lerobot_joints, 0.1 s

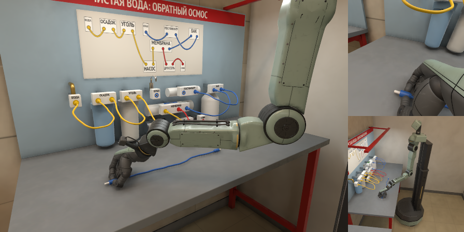R joints -31 -3 91 -16 -47 66, 537 267 -3, 13 45 -89, 95 -31 -2, 1, tips 23 40 127, 25 68 129, 8 52 87, -14 49 77. Torso joints 733. Base. Camera -41 609 396, 64 -73 -24, -76 -65 -1
{"j1.pos": -31.3, "j2.pos": -2.8, "j3.pos": 91.3, "j4.pos": -16.2, "j5.pos": -47.1, "j6.pos": 65.6, "grip.pos": 1, "thumb_x.pos": 23.0, "thumb_y.pos": 39.7, "thumb_z.pos": 127.3, "index_x.pos": 25.2, "index_y.pos": 68.0, "index_z.pos": 129.3, "middle_x.pos": 8.1, "middle_y.pos": 52.2, "middle_z.pos": 87.0, "ring_x.pos": -13.5, "ring_y.pos": 48.6, "ring_z.pos": 77.2, "t1.pos": 733.2, "forward.pos": 0.0, "left.pos": 0.0, "turn_left.pos": 0.0}

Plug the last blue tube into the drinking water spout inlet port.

{"j1.pos": -29.8, "j2.pos": -4.0, "j3.pos": 93.5, "j4.pos": -12.1, "j5.pos": -45.1, "j6.pos": 64.0, "grip.pos": 0, "thumb_x.pos": 23.9, "thumb_y.pos": 50.7, "thumb_z.pos": 123.3, "index_x.pos": 26.7, "index_y.pos": 57.7, "index_z.pos": 123.8, "middle_x.pos": 8.1, "middle_y.pos": 52.3, "middle_z.pos": 83.1, "ring_x.pos": -13.5, "ring_y.pos": 48.6, "ring_z.pos": 73.8, "t1.pos": 733.1, "forward.pos": 0.0, "left.pos": 0.0, "turn_left.pos": 0.0}
